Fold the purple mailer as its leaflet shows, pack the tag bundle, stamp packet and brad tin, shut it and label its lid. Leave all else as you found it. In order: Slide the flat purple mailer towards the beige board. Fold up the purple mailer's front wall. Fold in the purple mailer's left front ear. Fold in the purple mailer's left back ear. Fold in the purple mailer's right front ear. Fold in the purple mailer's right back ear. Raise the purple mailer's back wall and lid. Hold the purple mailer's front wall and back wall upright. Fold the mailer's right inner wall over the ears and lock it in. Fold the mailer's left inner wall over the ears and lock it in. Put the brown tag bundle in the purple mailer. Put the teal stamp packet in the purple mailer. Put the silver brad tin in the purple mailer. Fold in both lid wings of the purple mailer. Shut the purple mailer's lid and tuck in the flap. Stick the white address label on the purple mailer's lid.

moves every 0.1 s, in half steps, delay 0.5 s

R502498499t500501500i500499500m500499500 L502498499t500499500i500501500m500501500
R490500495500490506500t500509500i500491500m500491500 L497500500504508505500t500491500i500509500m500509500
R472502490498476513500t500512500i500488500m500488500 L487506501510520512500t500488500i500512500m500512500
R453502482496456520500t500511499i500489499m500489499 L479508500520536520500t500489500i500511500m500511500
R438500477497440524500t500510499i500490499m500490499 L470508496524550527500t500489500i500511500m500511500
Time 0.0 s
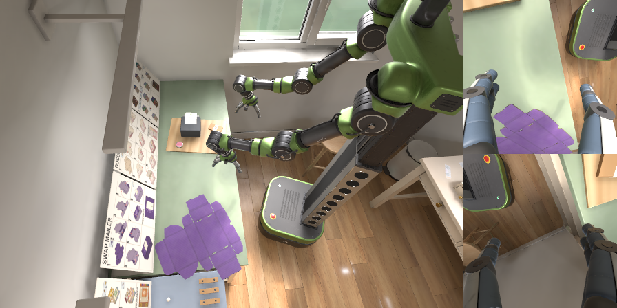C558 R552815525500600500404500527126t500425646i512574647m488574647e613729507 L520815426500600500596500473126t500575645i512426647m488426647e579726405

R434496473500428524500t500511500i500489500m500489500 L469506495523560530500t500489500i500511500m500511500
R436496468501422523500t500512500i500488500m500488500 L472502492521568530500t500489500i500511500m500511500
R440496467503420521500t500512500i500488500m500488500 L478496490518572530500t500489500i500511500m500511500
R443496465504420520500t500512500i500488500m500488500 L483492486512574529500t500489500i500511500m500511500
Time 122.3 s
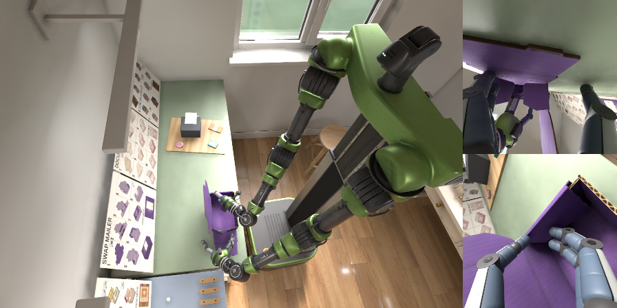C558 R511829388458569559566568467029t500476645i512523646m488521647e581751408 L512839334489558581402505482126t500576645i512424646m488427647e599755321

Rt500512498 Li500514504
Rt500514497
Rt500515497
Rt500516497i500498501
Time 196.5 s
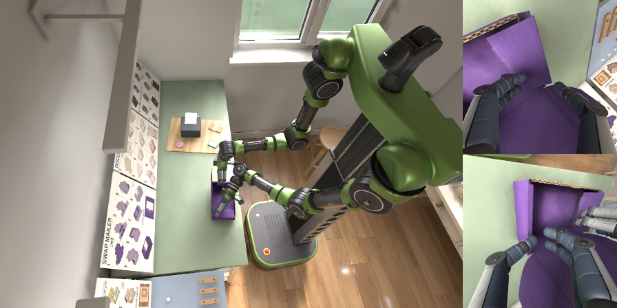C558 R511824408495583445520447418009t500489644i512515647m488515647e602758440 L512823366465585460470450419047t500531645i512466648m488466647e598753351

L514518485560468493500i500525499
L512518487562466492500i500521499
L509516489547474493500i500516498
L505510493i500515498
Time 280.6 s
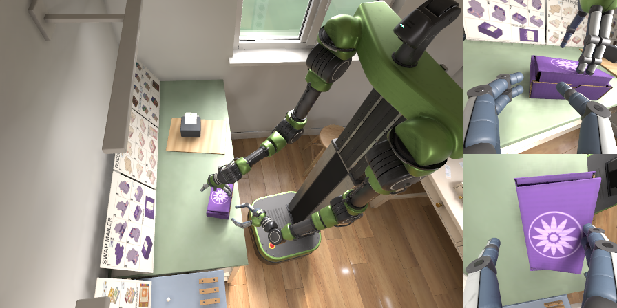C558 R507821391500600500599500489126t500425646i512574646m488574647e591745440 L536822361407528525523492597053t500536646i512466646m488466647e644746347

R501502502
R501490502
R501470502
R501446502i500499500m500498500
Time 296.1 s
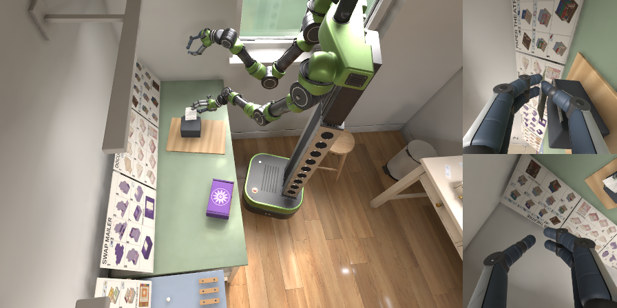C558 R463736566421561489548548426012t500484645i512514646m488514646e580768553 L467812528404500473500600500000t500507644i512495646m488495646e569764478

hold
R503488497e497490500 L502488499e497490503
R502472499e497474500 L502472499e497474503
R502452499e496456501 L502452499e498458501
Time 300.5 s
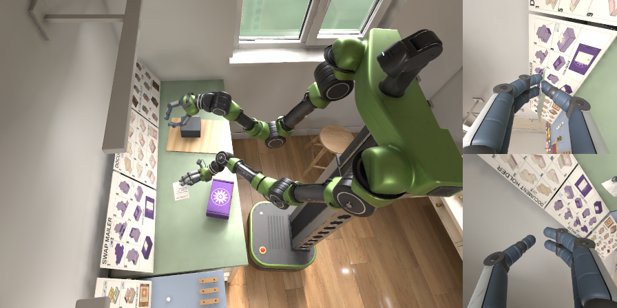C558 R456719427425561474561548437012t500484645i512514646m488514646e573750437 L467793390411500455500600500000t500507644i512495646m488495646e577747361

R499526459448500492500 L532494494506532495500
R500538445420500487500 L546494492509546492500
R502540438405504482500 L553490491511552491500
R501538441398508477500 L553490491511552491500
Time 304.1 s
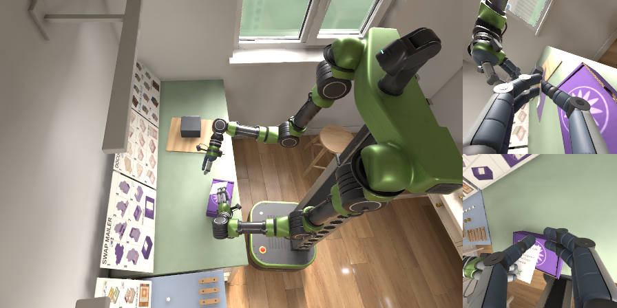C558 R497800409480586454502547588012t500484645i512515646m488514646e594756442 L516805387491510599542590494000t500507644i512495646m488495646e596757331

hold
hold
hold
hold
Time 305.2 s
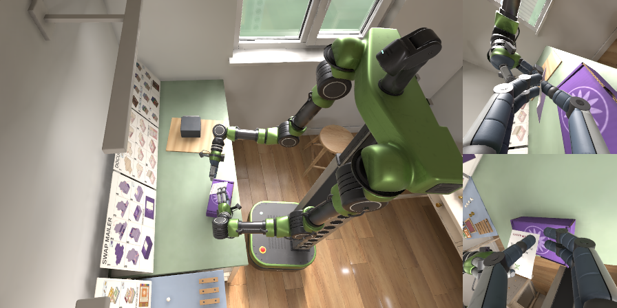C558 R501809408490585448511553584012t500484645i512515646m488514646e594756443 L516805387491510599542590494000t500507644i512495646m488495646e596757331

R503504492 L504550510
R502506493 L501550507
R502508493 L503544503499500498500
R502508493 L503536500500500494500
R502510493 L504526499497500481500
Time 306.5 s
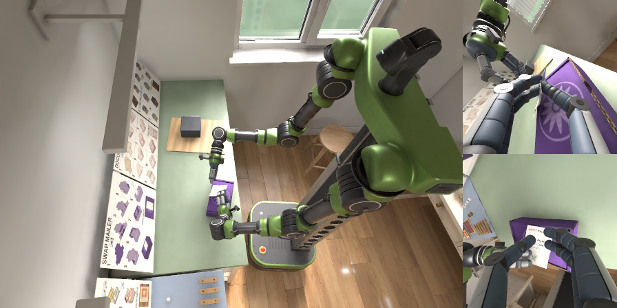C558 R501812405489585448511553584012t500484645i512515646m488514646e593756442 L517818389494514599558581493000t500507644i512495646m488495646e585755332

R500506494 L506506500495500467500
L503504500497502479500
hold
hold
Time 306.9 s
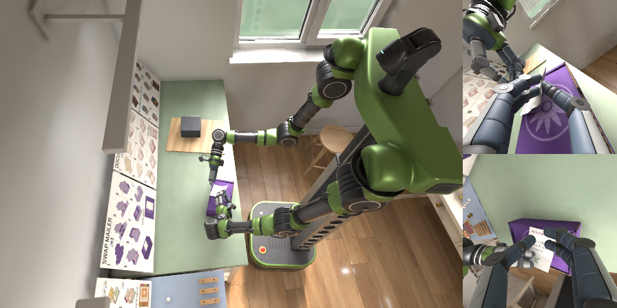C558 R501815404489585448511553584012t500484645i512515646m488514646e592756442 L517820389498519598578562489000t500507644i512495646m488495646e576752332

hold
hold
R506500498 L504496499500494500500
R506502495 L506494498500488500500
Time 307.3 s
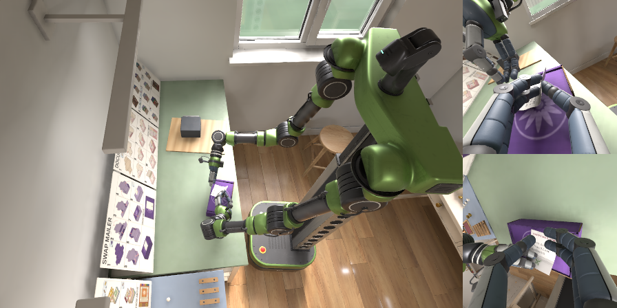C558 R500816403489585448511553584012t500484645i512515646m488514646e592756442 L517821389502521598587547488000t500507644i512495646m488495646e569749333

R505504493 L507494496500480500500
R503504495 L507494496500478500500
R503504495 L509500495500480500500
R502502496 L507502496500482500500
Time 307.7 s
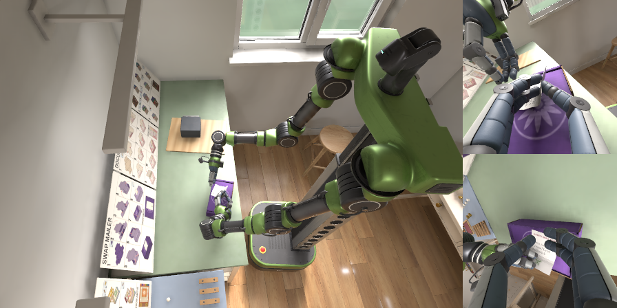C558 R500816403489585448511553584012t500484645i512515646m488514646e592756442 L517821389503521598588547488000t500507644i512495646m488495646e570749333

hold
hold
hold
L503500500
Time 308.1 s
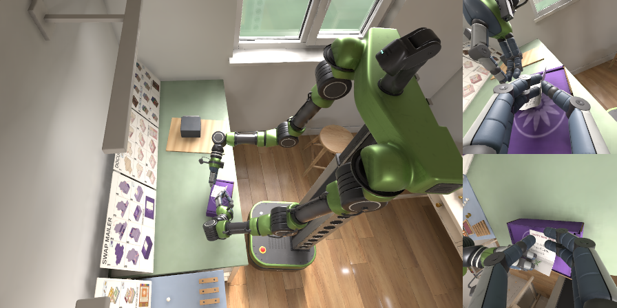C558 R501817402490585448511553584012t500484645i512515646m488514646e592756442 L518820388492521597589546497000t500507644i512495646m488495646e580753332

hold
hold
R505504490 L503500500503500500500
R507512481 L503502500507500499500
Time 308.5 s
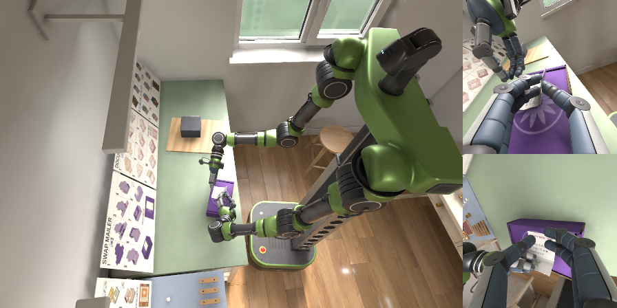C558 R501817401489585448511553584012t500484645i512515646m488514646e592756442 L518821388486521597589546502000t500507644i512495646m488495646e583754331

R510518472 L503502500510500499500
R509518468 L503502500510500499500
R508516469 Li500511495
R506514473
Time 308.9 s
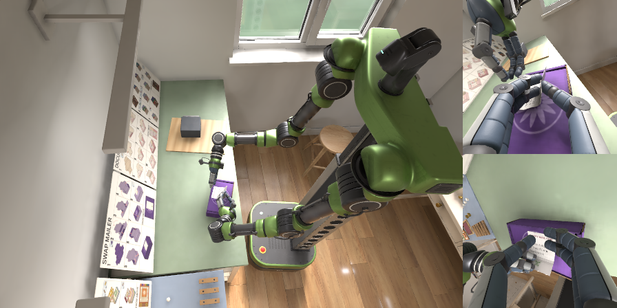C558 R501817401489585448511553584012t500484645i512515646m488514646e592756442 L518821388486521597589546502000t500507644i512495646m488495646e583754331

R504508483
R503504492
hold
hold
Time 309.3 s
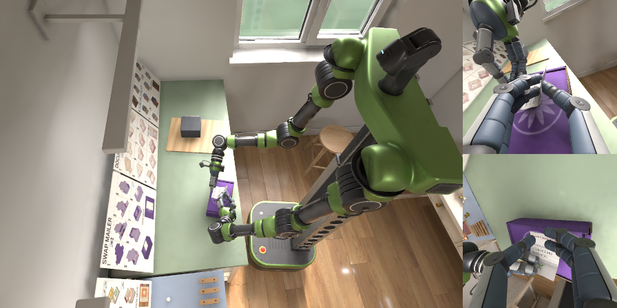C558 R502820397490585448511553584012t500484645i512515646m488514646e592756441 L518821388486516598589546505000t500507644i512495646m488495646e580753331

hold
R500504494
R499510490
R499514490
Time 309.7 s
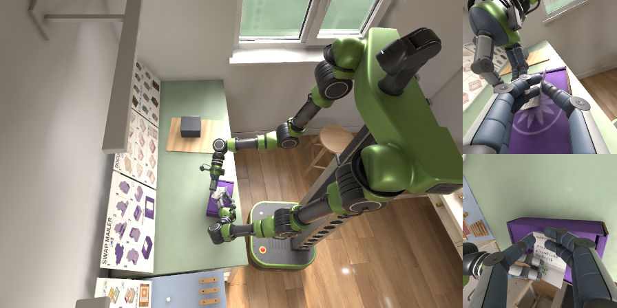C558 R502822394490585448511553584012t500484645i512515646m488514646e592756440 L518822388486516598589546505000t500507644i512495646m488495646e580753331

R500512494 L501500502
R502510499
R503508497m500502501
R503508497 L501498502
R505506496i500502501m500504502
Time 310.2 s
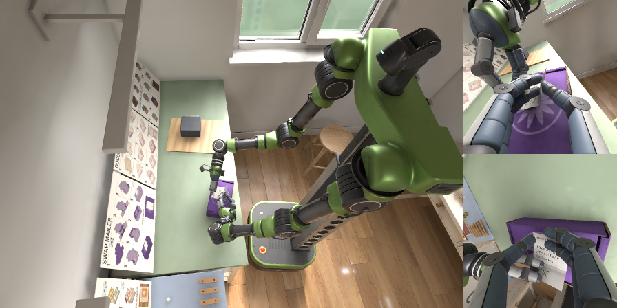C558 R502822393489585448511553584012t500484645i512515646m488514646e592756440 L518822388486516598589546505000t500507644i512495646m488495646e580753331

R510506496m500505502
R516506497i500503502m500506503
R522506494
R524506495i500504502m500507503
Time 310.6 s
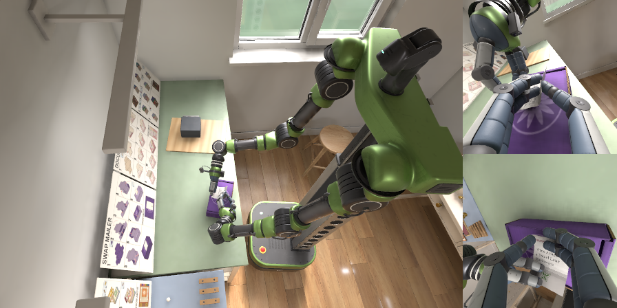C558 R502824393489585448511553584010t500484645i512513646m488512645e591756440 L519822388486516598589546505000t500507644i512495646m488495646e579753331

R526506496i500505502
R521506497i500506502m500508503
R520506499m500508503
Ri500506502m500509503
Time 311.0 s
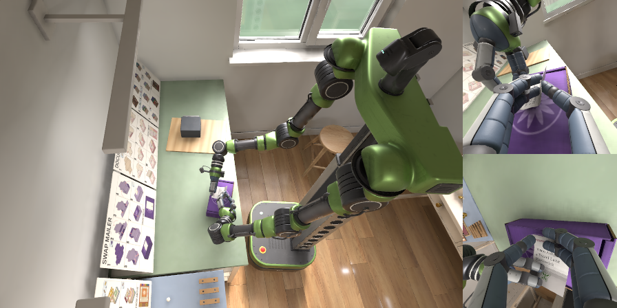C558 R502824393489585448511553584010t500484645i512512646m488512646e592756440 L519822388487516598589545505000t500507644i512495646m488495646e580753331

Li500512494m500508496
hold
Ri500506502m500509502
R507508499i500507502
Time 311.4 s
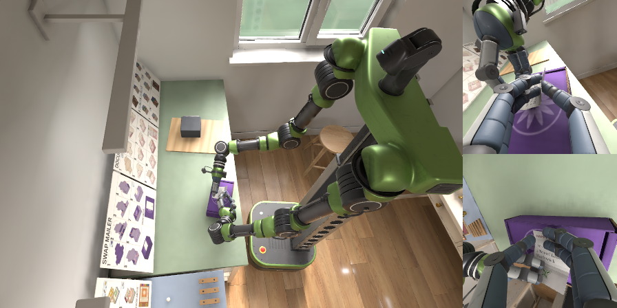C558 R505824392488585448511553584011t500484645i512513646m488512646e595757440 L519822388487516598589545505000t500507644i512495646m488496646e580753331

Rm500510502
hold
Rm500510503 Lt500493497i500507498m500504499
Ri500508502 L500496500t500501500i500501500m500501500
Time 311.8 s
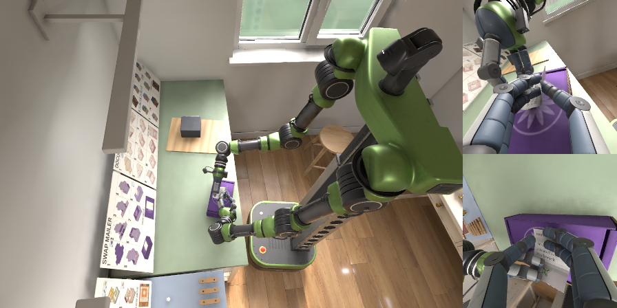C558 R506823392489585448511553584011t500484645i512513646m488513646e595757440 L519821388487516598589545505000t500507644i512495646m488496645e580753331

Rm500510503 L503494500t500502500i500499500m500498500
L508492501500498503500t500503500i500497500m500497500
L516492500499498508500t500503500i500496500m500496500
Rm500511503 L524492497501500513500t500509500i500490500m500490500
Ri500509503 L529490496500500518500t500512501i500490500m500489500
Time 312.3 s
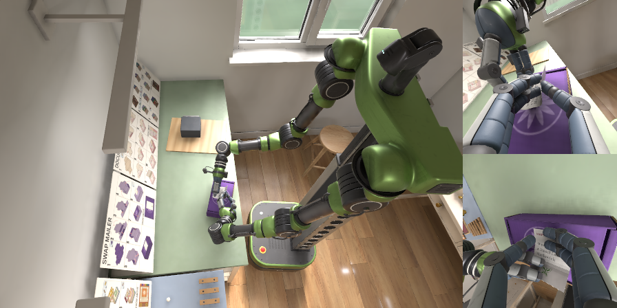C558 R506823392489585448511553584012t500484645i512513646m488514646e596757440 L519822388487516598589545505000t500508644i512494647m488496646e580753331

L537488494501500523500t500512501
Rm500511504 L540486494500498527500t500510501
Rm500511504 L543484495499498533500
L546484495499498535500t500498500
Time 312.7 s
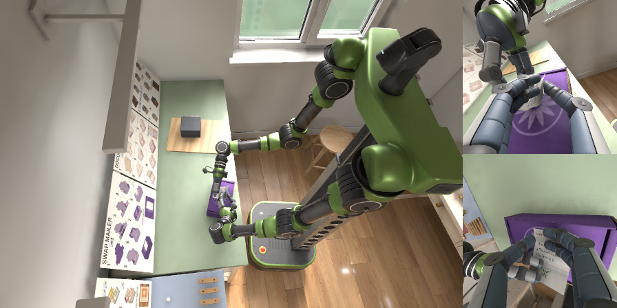C558 R506824392489585448511553584012t500484645i512514646m488514646e596757440 L520821388485516598588548506002t500511644i512491647m488492646e585755331

L550480494499498535500t500495500
L543480495499498530500t500495500
L527484498t500497500
L513492499
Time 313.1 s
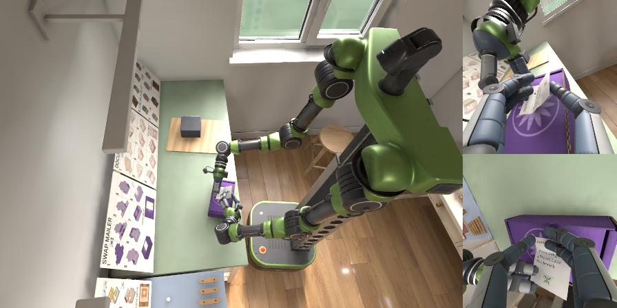C558 R507823392489585448511553584013t500484645i512514646m488514646e596757440 L525819387483514598581559506025t500524645i512482647m488482646e597757331

Rm500511504
hold
hold
hold
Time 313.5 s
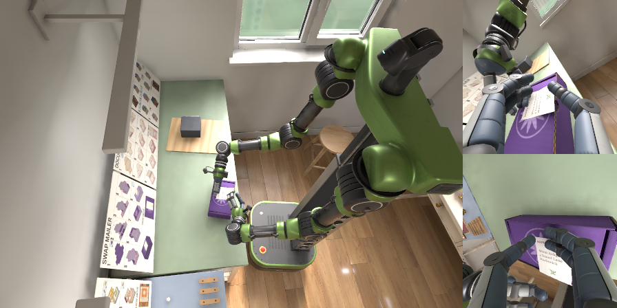C558 R507823392489585448511553584013t500484645i512514647m488514646e595757440 L533816386480511597568573506021t500520645i512482647m488482646e610758330

R502504499500498500500 L501502504481490506500t500503500i500497499m500497500
R502498499 L504504510464478513500
R502492499 L506504513448470516500i500497500
R503486500 L509502513445468519500
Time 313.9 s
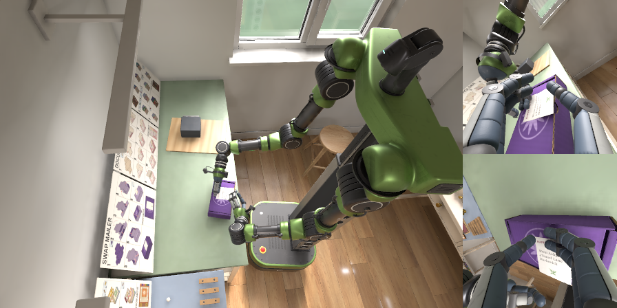C558 R507823392489585448511553584013t500484645i512514647m488514647e596757440 L533815386479510597567574506020t500519645i512482647m488482646e611758330

R504482502m500509502 L507502515445466519500
R506478500i500500499m500506501 L507502515445466519500
R508478501i500494498m500500499 L505502515445466519500
R511482498m500493497 L505502515445466519500
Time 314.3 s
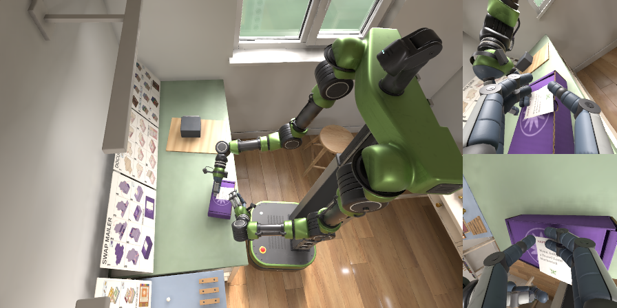C558 R506823392490585448510553584015t500484645i512517648m488517648e595757440 L533816387470525592563578500025t500522645i512480646m488479646e619758330

Ri500495499m500491497 L505504515445466519500
L505506515448468519500
Rm500496499 L495508512462476514500
L488510508
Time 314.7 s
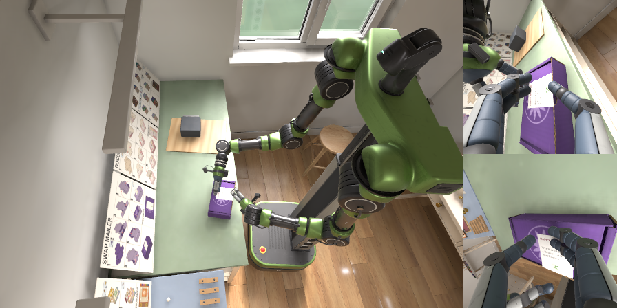C558 R507820392490585448510553584020t500484645i512520648m488524650e597757440 L534818389450548572556582484026t500522645i512479647m488479646e631756323

L487510503
hold
hold
hold
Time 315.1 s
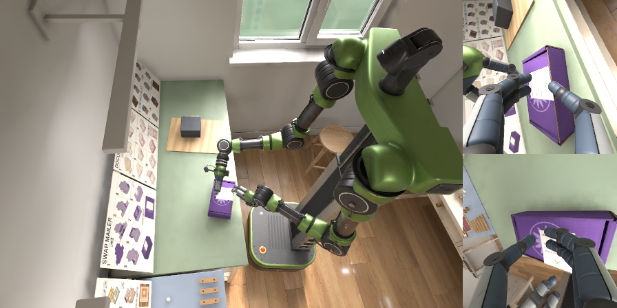C558 R508818392490585448510553584014t500484645i512515647m488516647e598757440 L534819391434560546551580469026t500522645i512479647m488479646e627756317

L499500498
L494502500
L493502501
L491502502
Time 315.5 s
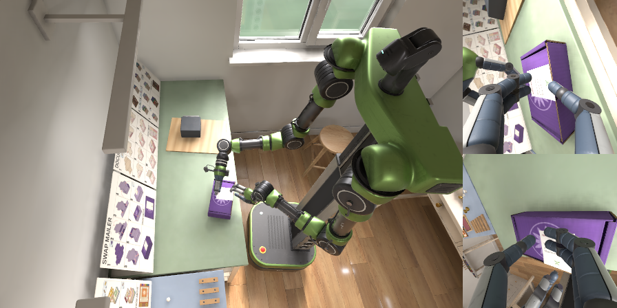C558 R508818392490585448510553584013t500484645i512515647m488515647e598757440 L532821392432560543551580468026t500522645i512479647m488479646e625756318

L493500501
L493498501
L494498500
L496498501
L497500500
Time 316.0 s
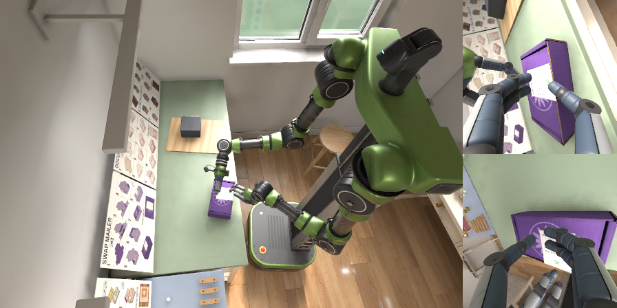C558 R508818392490585448510553584013t500484645i512515647m488515647e598757440 L531821392432560543551580468026t500522645i512479647m488479646e624756319

L498500501
hold
hold
hold
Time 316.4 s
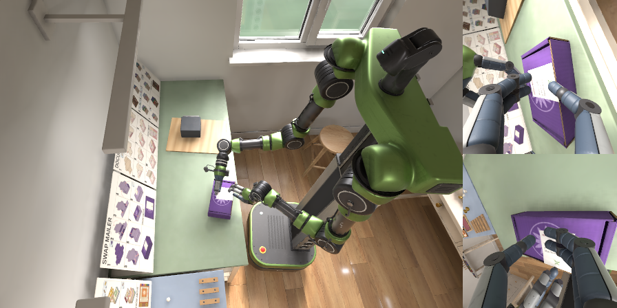C558 R508818392490585448510553584013t500484645i512515647m488515647e598757440 L529821392432560543551580468026t500522645i512479647m488479646e624757320

L507498496
L513498491
L517498486
L517500483
L511502485
L506504489
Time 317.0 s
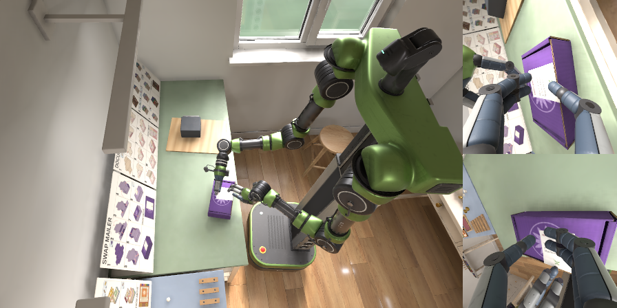C558 R508818392490585448510553584013t500484645i512515647m488515647e598757440 L529821392432560543551580468026t500522645i512479647m488479646e623757320

L500502494
L496502498
L493500501
L493500501
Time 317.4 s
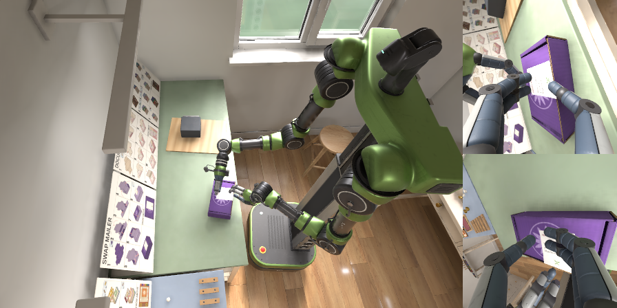C558 R508818392490585448510553584013t500484645i512515647m488515647e598757440 L531821390432560543551580468026t500522645i512479647m488479646e626756318

L494498500
L496498501
L496498501
L496498501
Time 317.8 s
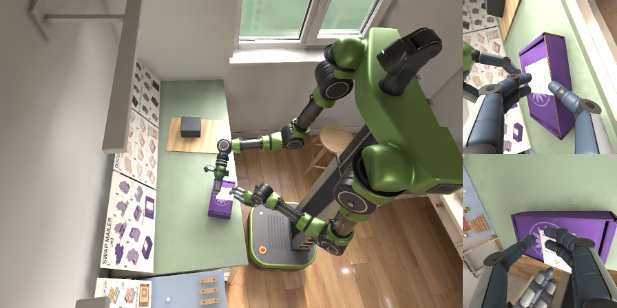C558 R508818392490585448510553584013t500484645i512515647m488515647e598757440 L531821389432560543551580468026t500522645i512479647m488479646e626756318

hold
hold
hold
L507498499
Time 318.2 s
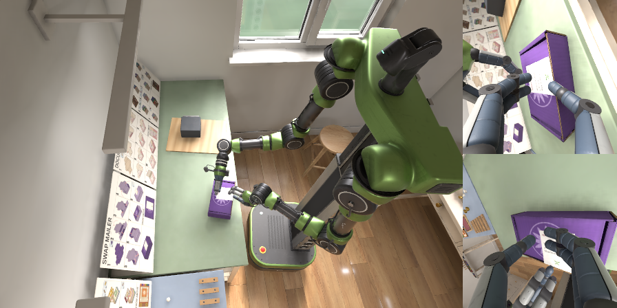C558 R508818392490585448510553584013t500484645i512515647m488515647e598757440 L530821389432560543551580468026t500522645i512479647m488479646e625756319

L513498497
L516500494
L516502491
L512504492
L506504495
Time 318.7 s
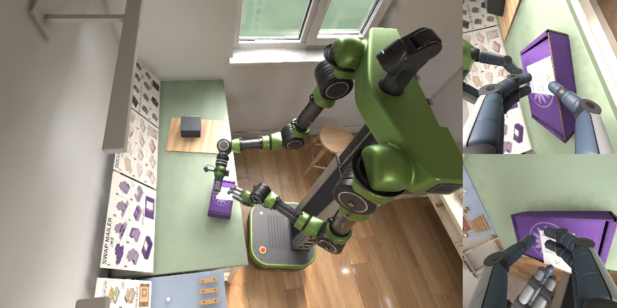C558 R508818392490585448510553584013t500484645i512515647m488515647e598757440 L529821389432560543551580468026t500522645i512479647m488479646e625756319

L499502498
L493502501
L491500502
L493500501
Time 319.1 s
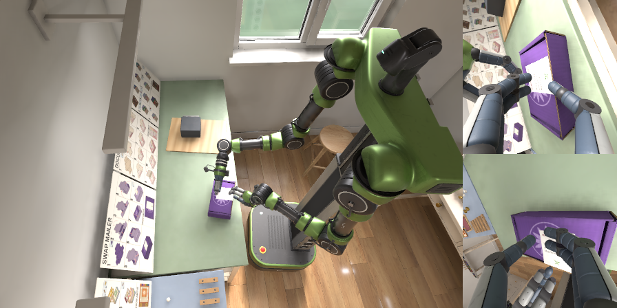C558 R508818392490585448510553584013t500484645i512515647m488515647e598757440 L531821388432560543551580468026t500522645i512479647m488479646e627756318

L494498500
hold
hold
L500500500
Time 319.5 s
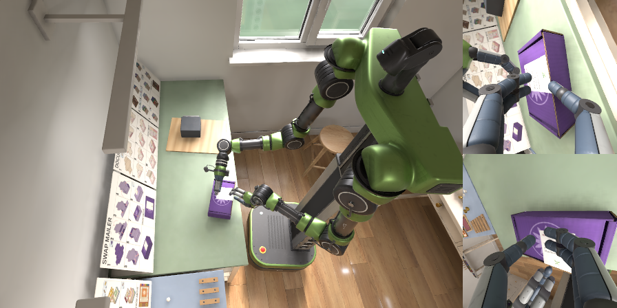C558 R508818392490585448510553584013t500484645i512515647m488515647e598757440 L531822388432560543551580468026t500522645i512479647m488479646e626756318

hold
hold
L501498502
L501496502
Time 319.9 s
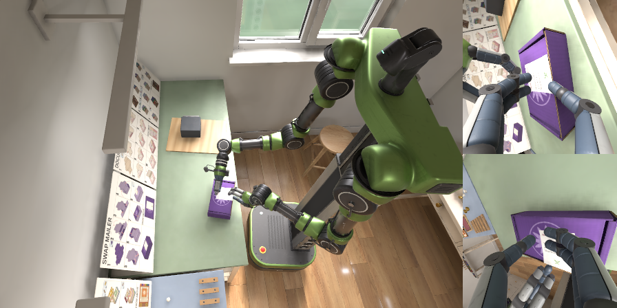C558 R508818392490585448510553584013t500484645i512515647m488515647e598757440 L530822388432560543551580468026t500522645i512479647m488479646e626756319

L500494500t500501500
L500494500
L497496500
L496498501
L494498500
L496498501
L496498501t500499500
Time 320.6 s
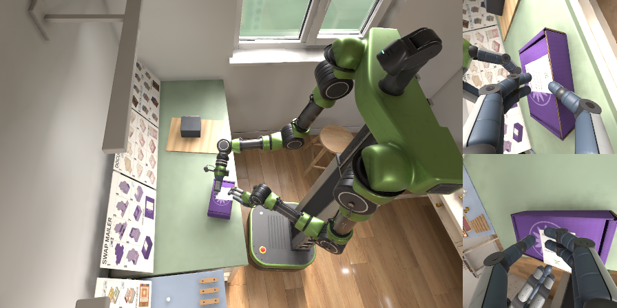C558 R508818392490585448510553584013t500484645i512515647m488515647e598757440 L529822388432560543551580468026t500522645i512479647m488479646e626756319

hold
hold
hold
hold
